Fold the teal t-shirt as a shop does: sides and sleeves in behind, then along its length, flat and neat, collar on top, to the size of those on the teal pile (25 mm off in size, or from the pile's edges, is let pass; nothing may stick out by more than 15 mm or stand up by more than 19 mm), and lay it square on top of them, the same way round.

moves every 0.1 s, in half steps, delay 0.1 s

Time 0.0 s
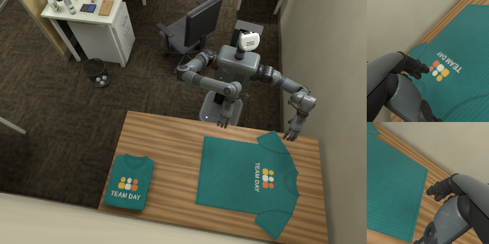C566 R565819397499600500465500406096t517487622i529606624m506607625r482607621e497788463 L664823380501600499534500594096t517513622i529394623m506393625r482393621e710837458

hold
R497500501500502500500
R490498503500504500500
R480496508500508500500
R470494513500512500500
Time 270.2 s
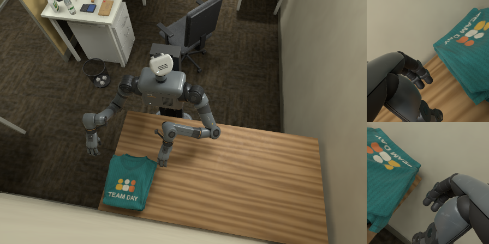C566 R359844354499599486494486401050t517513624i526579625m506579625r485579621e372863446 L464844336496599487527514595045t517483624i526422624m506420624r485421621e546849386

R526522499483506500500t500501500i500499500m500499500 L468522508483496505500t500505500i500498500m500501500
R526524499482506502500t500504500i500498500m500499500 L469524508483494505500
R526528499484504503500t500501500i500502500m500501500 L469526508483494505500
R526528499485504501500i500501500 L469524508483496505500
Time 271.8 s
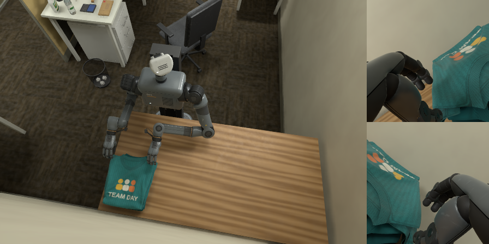C566 R375864352492587451486450415047t517515624i526578625m506578624r485579621e398866478 L445863340492587451515550586046t517485623i526422624m506422624r485421621e539856392

R499500497498500499500 L501500498497500501500
R498500495 L499500496
R496502492496500501500e497498501 L500500494496500501500
R497504490491500501500e494496506 L501500492491500501500
R496506488489502502500e494498506 L501502490490500503500
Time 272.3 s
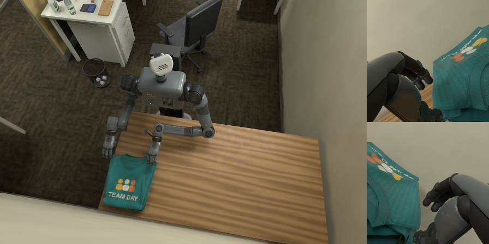C566 R374864351492586449486448416047t517515624i526578625m506578624r485579621e397866477 L445863339491586449514552584046t517485623i526422624m506422624r485421621e540856392

R496508486489502502500e497500503 L501504490490500503500
R497510484490500503500e503500499 L501504490491500501500
R496512486491500501500 L501504492491500501500
R496512488491500501500 L501504492491500501500
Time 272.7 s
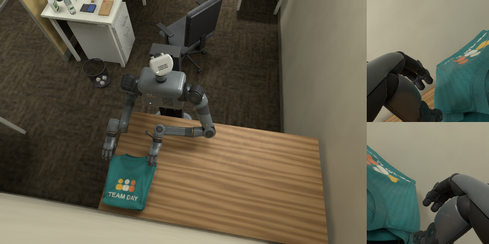C566 R373866348490581443486442420047t517515624i526578625m506578624r485579621e397866478 L445863337490582443514558581046t517485623i526422624m506422624r485421621e541855392

R497514490494500500500e497500501 L500506494493500502500
R496518492496500501500e490498503 L500510494493500502500
R498520493496500501500e495498502 L502516494
R498522495496500501500 L501518496496500501500
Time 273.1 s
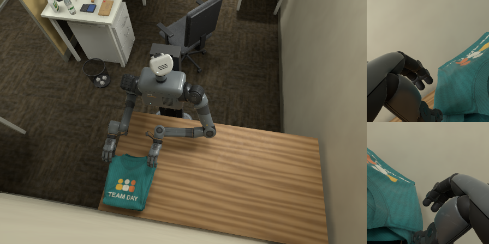C566 R372869345490578439487438423047t517515624i526578625m506578624r485579621e397866478 L445864335489578438513562577046t517485623i526422624m506422624r485421621e542855392

R499520496 L501520498e505496498
R499516497497500501500 L501516498497500501500e503496497
R499510497 L501510498
hold
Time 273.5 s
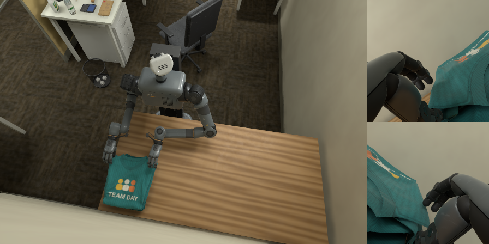C566 R372873344489577437487436424047t516515624i526578625m506578624r485579621e398866478 L445868334489576436513565575046t517484623i526422624m506422624r485421621e543855392

hold
hold
Lt499502500
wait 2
Lt500503501
R503500499
Rt501499499
Lt500504500
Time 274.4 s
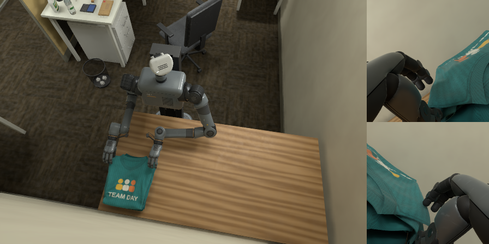C566 R372873344489576436487436425047t516515624i526578625m506578624r485579621e398866478 L445868335489576436512565575045t517484624i526422624m506422624r485421621e543855392

hold
Rt502500500
R500500500t502500501
hold
R501500498 Lt499504500
R501502496 L499502496
R500502494 L500502494t499505500
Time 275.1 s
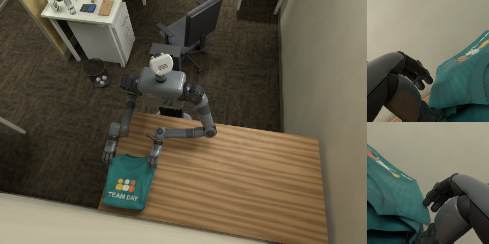C566 R372873344489576436487436425047t517515624i526578625m506578624r485579621e398866478 L445868334489576436512565575046t517484623i526422624m506422624r485421621e543855392

R500502489 L501502492501500498500
R501502485 L502502488
R499502485 L501502485t500503501
R500500483 L499504485t500502501
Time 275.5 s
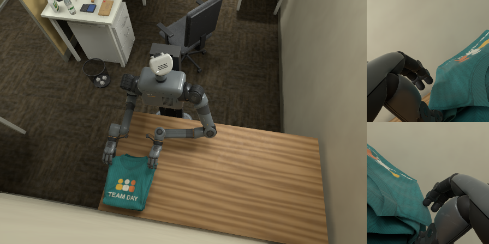C566 R372874342489577437487436425048t516514624i526578625m506578624r485579621e398867476 L445868333489577437513564576049t517487623i526422624m506422624r485421621e543854391

R498500482t502501500 L499504485
R498498482t502502500 L499504485t500501500
R500498483 L499504485t501500500
R499496485 L499504485
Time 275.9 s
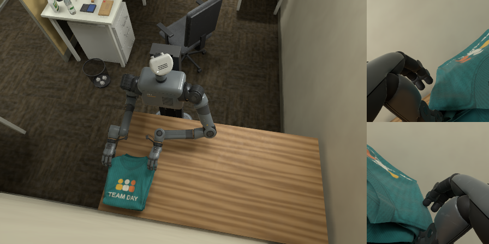C566 R371873339489577437487436425048t517514624i526578625m506578624r485579621e397867473 L445868331489577437513564576049t516487624i526422624m506422624r485421621e542854391

R498494487 L498502487t501499500
R500492487t502503500 L498500489
R500490489 L498498489
R501488492 L497494490
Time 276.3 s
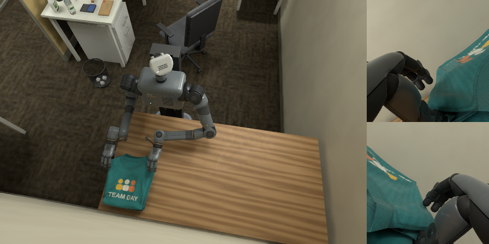C566 R371872336489577437487436424047t517515624i526578625m506578624r485579621e396868470 L445868328489577437513564576048t517486624i526422624m506422624r485421621e542854390

R502488494t501502500 L498494493
R501492496 L499494496t500499499
R501494498
Lt500499500
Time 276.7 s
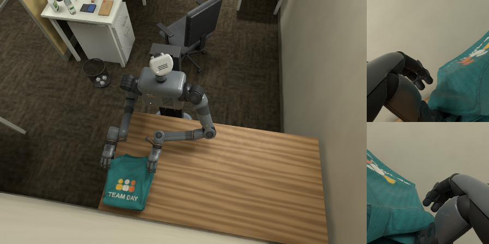C566 R371870335489577437487436425046t518516624i526578625m506578624r485579621e395869468 L444866327489577437513564576047t517485623i526422624m506422624r485421621e541853389

hold
Rt499499500 L500500500
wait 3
R499502502t500505500i500495500m500495500r500495500 Lt500495500i500504500m500505500r500505500
R501502503 L501502504
R501504504t500505500i500495500m500495500r500495500 Lt500495500i500505500m500505500r501506500
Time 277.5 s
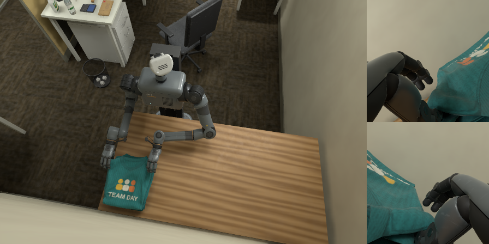C566 R371870335489576436487436425045t517516624i526577625m506577624r485578621e395868468 L444866327489577437513564575045t517484624i526423624m506423624r485423621e541853389

R502504505t500504500i500496500m500495500r500494500 L501502504t500496500i500504500m500505500r501506500
R502502505t500504500i500496500m500495500r500494500 L501502504t500496500i500504500m500505500r501506500
R501502504t500504500i500496500m500495500r500494500 L500502506t500496500i500504500m500505500r501506499
R501502504t500505500i500496500m500495500r501494500 L500502506t500495500i500504500m500505500r501506499
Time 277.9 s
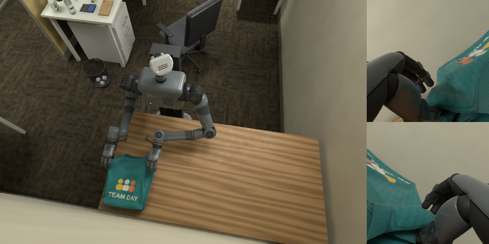C566 R372871336489576436487436425032t517522624i526571625m506570624r485570621e396868469 L444867328489577437513564576033t517478624i526428624m506430624r485431621e541854390

R501504504t500505500i500496500m500495500r501494500 L500502506t500495500i500504500m500505500r501506500
R502504505t500505500i500496500m500495500r501494500 L501502504t500495500i500504500m500505500
R502504505t500505500i500495500m500495500r501494500 L501502504t500495500i500504500m500505500r500505500
R502502505t500505500i500495500m500495500r501494500 L501504504t500495500i500504500m500505500r500505500
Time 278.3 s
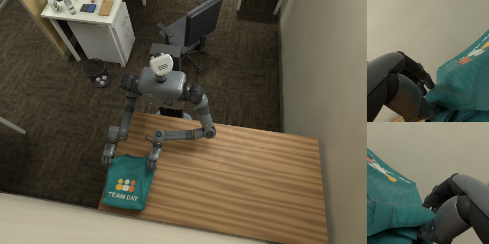C566 R372871337489576437487436425021t517527624i525566625m506564624r486563621e396868471 L444867329489577437513564575022t517473624i525433624m506436624r486438621e541854390

R501502504t500505500i500495500m500495500r501494500 L501504504t500495500i500504500m500505500r500505500
R501502504t500506500i500495500m500495500r501494500 L502502505t500494500i500504500m500505500r500505500
R500502506t500506500i499495500m500495500r501494499 L502502507t500494500i500504500m500505500r500506500
R502502507t500506500i499494500m500495500r501494499 Lt500494500i500505500m500505500r500506500
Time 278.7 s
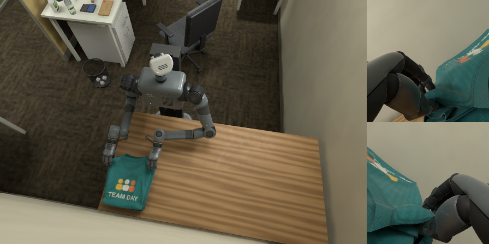C566 R372872338489576437487436425010t517533624i525561625m506558625r487555622e397868472 L445868330489577437513564576010t517467624i525438625m506442625r487444621e542854391

R502502505t500507500i499493500m500495500r501494500 L501502504t500494500i500505500m500506500r501506500
R501502503t500508499i499491499m500494500 Lt500494500i500505500m500506500r500505500
Rt500510499i500495498m500494499r500498500 L499500502t500493500i499505500m500506500
Rt501512497i499490497m500497498 Lt500492499i499506500m500505499
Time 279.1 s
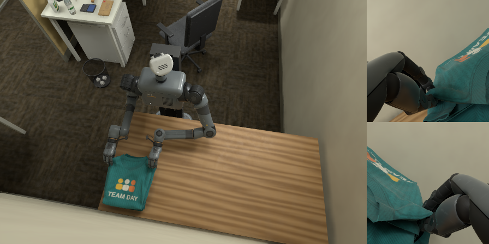C566 R372872339489576436487435425004t517536625i524558627m506553626r487548621e397868473 L445869331489577437513564575000t517462625i524443625m506448626r487451621e542855391

R500502500503500499500t503525491i498482494m500493496 Lt500495498i499507499
Rt505536483i498474490m500489494 Lt500494498i499507498
Rt505539480i498472488m500487493 Lt502480494i499510496m500508496
Lt504467487i499516493m500511494
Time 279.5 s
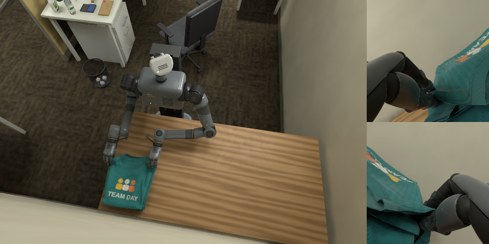C566 R373872339489577437487436424000t517539625i524558627m506553625r487547621e397868473 L445868331489577437513564575000t517463625i524446626m506449626r487452621e542855391

Lt505458480i498521489m500513492
Lm500514492
hold
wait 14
R499500502 L500498500
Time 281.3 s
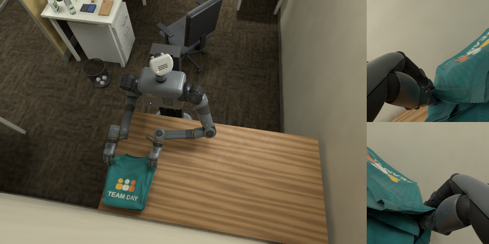C566 R373872339489577437487436425000t516539625i524558627m506553625r487547621e397868473 L445868331489577437513564575000t516460625i524445626m506448627r487452621e542855391

R499496502 L500494500e503494492
R500490500 L499486497
R500482500 L499482497502500501500
R500476500502500501500t506537481 L499480497504502499500
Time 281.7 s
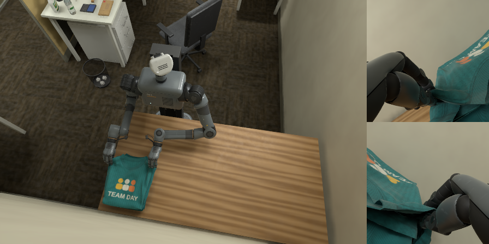C566 R373870339489577437487436424000t516539625i524557627m506553625r487547621e397868472 L444866331489577437513564576000t516460625i524445626m506448627r487452621e542854390

R500472500 L499478496
R501472498502500501500 L500478494503500499500
R501474496504500501500 L499478491
R501474492504500499500 L497478490504500499500
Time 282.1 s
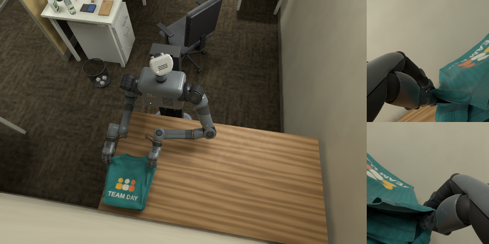C566 R373865339489578438487437423000t516539625i524557627m506553625r487547621e395868471 L444862330489578439514562577000t516460625i524445626m506448627r487452621e541853389

R500474489504498499500 L498480489
R498476487504498499500 L498482489504500499500
R496480486504500499500 L498484489504500499500
R498486489 L499488491
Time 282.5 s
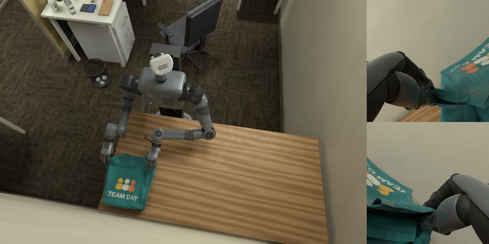C566 R372860336490580441487440421000t516539625i524557627m506553625r487547621e390868467 L444858327490580441514560579000t516460625i524445626m506448627r487452621e540852387

R499490491502500501500 L500492494
L501496498500500500500
hold
L500500500
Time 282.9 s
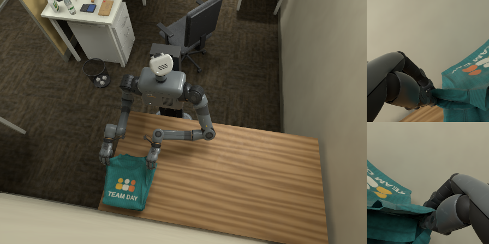C566 R372858335490581442487441420000t516539625i524557627m506553625r487547621e388868463 L444857326490581442514559580000t516460625i524445626m506448627r487452621e539852386

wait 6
R501496498 L499496497502500501500
R501490496503500499500 L499492496503500499500
R500482494 L498484493503500499500e495492485
R497476490504500499500 L498478489504500499500e491490482
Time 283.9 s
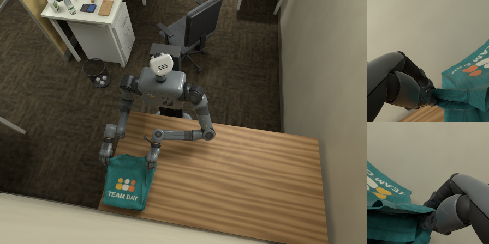C566 R372857335490581443487442420000t516539625i524557627m506553625r487547621e388868462 L444856326490581443514558580000t516460625i524445626m506448627r487452621e539852386

R497470484507500498500 L498470482507498498500e488488481
R497464478508500496500 L495466477507500498500
R496466475509500499500 L495468473507500498500
R495468473509500499500 L496472469509500499500
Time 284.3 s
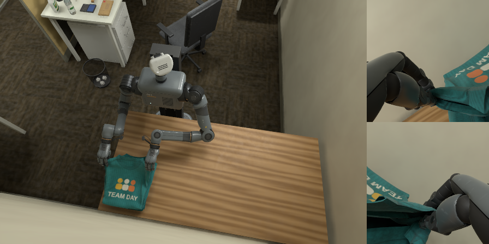C566 R372851331491584446486445417000t516539625i524557627m506553625r487547621e383867455 L443850322491584446514555583000t516459625i524445626m506448627r487452621e536849382

R495472471509500499500 L494474468509500499500
R494476468510500497500 L494476468510500497500
R494478464511500498500 L494478464510500497500
R493480459511500500500 L492480461511500500500
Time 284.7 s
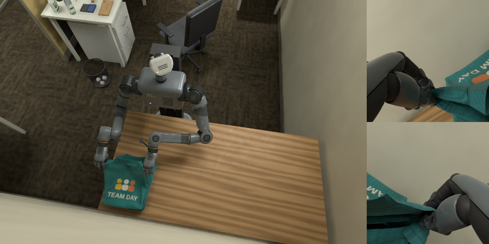C566 R371845325492588452485452414000t516539625i524556627m506553625r487547621e378865443 L442844316492588452515548586000t516459625i524445626m506448627r487452621e532846377

R493484459509500499500 L493484459511500500500
R493484459510500497500 L494486458510500497500
R494488458511500498500 L492490457510500497500e481476476
R494494458511500500500 L492494457511500498500e481476476
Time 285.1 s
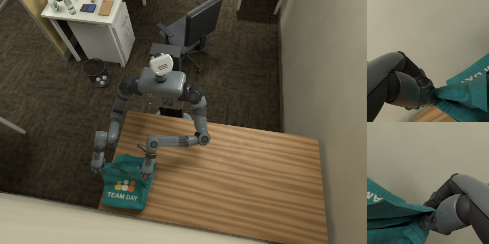C566 R369842316494591460484459410000t516539625i524556626m506553625r487547621e374861430 L441841307493591460516541590000t516459625i524445626m506448627r487452621e527843373

R494498458509498499500 L494498458511500500500e481478481
R492500457509498499500 L492502457509500499500
R492504457511500498500 L492504457510500497500
R493508459511500498500 L492508457511500498500
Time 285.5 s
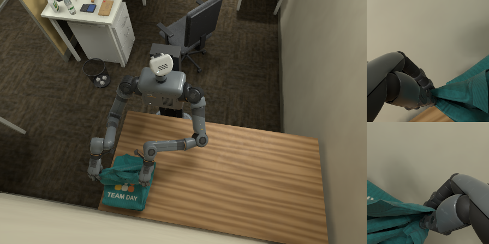C566 R368842307495594467484467407000t516539625i524556626m506553625r487547621e372856419 L439840297494594467516533593000t516459625i524445626m506448627r487452621e523838368

R493510459511500500500 L494510458511500500500
R493510459509500499500 L493512459509500499500
R494512462509500499500 L494512462509500499500
R496514464509500499500 L494514464509500499500
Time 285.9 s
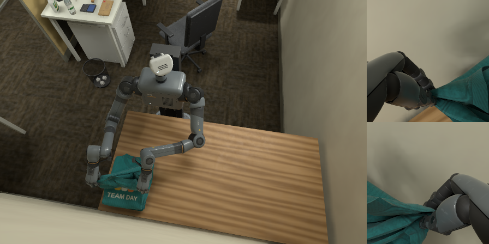C566 R366844298496597476484475405000t516539625i524556626m506553625r487547621e372850409 L437843288496597476516525596000t516459625i524445626m506448627r487452621e518834365

R495518466509500499500 L493520466510500497500
R495522466507500498500 L495524466508500496500
R494528468507500498500 L494528470507500498500
R495528473507500498500 L495528473506500500500
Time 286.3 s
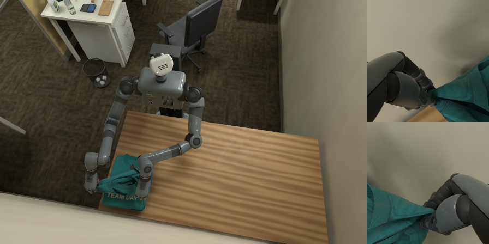C566 R365848291497598482483482403000t516539625i524556626m506553625r487547621e373845403 L436847281498598483517517597000t516459625i524445626m506448627r487452621e512830363

R497526478506500500500 L496526475506500500500
R498522482504500499500 L498522482504500499500
R498514489503500499500 L500514489503500499500
R498508493 L498508493
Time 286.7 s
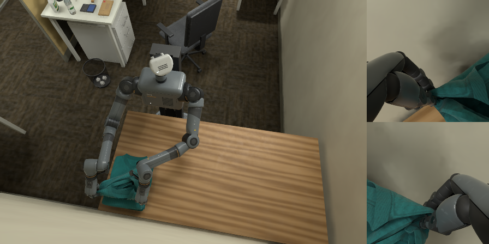C566 R364854286498599487483487402000t516539625i524556626m506553625r487547621e375842398 L435853276498599488517513598000t516459625i524445625m506448627r487452621e508828363

hold
hold
hold
hold
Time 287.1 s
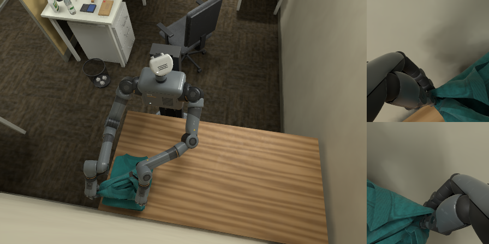C566 R364855285498599488483488402000t516539625i524556626m506553625r487547621e375841398 L435854275498599488517512598000t516459625i524445625m506448627r487452621e507828363

R500500500
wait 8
R500502500502500501500 L500502500502500501500
R501504498504500499500 L500504500
R501508498506500500500 L500508500503500499500
R501510498507500498500 L501510498504500499500
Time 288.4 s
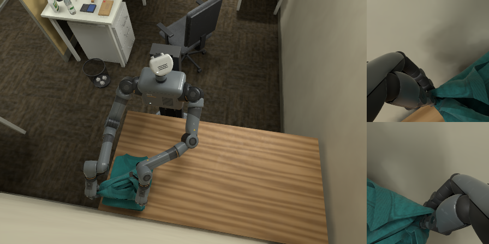C566 R364856284498599489483489402000t516539625i524556626m506553625r487547621e375841397 L435854275498599489517511598000t516459625i524445625m506448627r487452621e507828363

R499512497509500499500 L501510498504500499500
R499512496509500499500 L501510498504500499500
R499512496509500499500 L501512498504500499500
R501510498506500500500 L501510498504500499500
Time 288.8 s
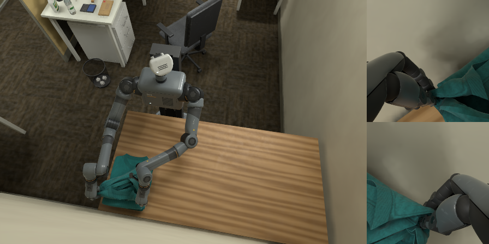C566 R364858284499600495483495402000t516539625i524556626m506553625r487547621e376839395 L435857274499600492517508598000t516459625i524445625m506448627r487452621e506828363

R501508498506500500500 L498508499504500499500
R501506498 L498504499
L500502500
hold
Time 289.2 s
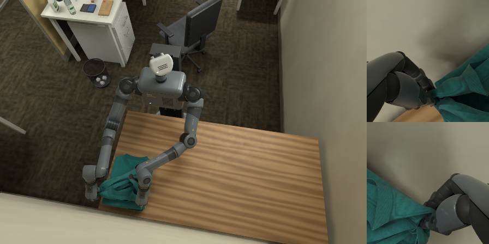C566 R364860283500600500483500401000t516539625i524556626m506553625r487547621e377837393 L435858274499600495517505598000t516459625i524445625m506448627r487452621e504827363

hold
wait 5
Rt505531485i498479491m500492495r500503501
Rt503509495i500497497m500505498r499511501
Rt501485499i501514499m500514499r498522502
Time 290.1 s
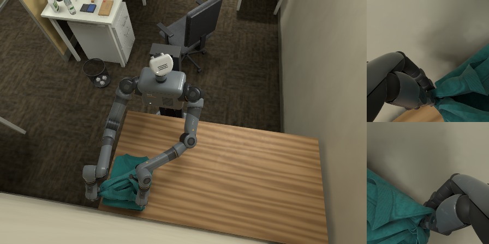C566 R364860284500600500483500401000t515539624i524556626m506553625r487549622e377837393 L435858274499600495517505598000t516459625i524445625m506448627r487452621e504827363

Rt501477500i502518499m500518500r498523501
Rt501476499i502519498m500516500r499514499
Rt500488499i501510499m500511500r499507498
Rt500497500i500503500r500504499
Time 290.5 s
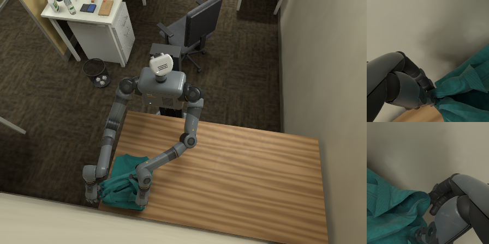C566 R364860284499600500483500401040t517518623i526575624m506572624r485572622e377837393 L435859274499600495517505598000t516459625i524445625m506448627r487452621e504827363

hold
Ri500499500r500502500
Rt500501500
R500498500501500498500
hold
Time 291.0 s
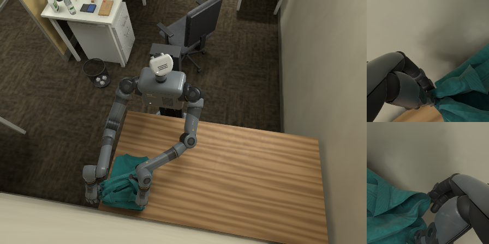C566 R364860284499600500483500401043t517517624i526576625m506576624r485576621e377837393 L435858274499600495517505598000t516459625i524445625m506448627r487452621e504827363

R497498501
hold
R498498499
R498496499
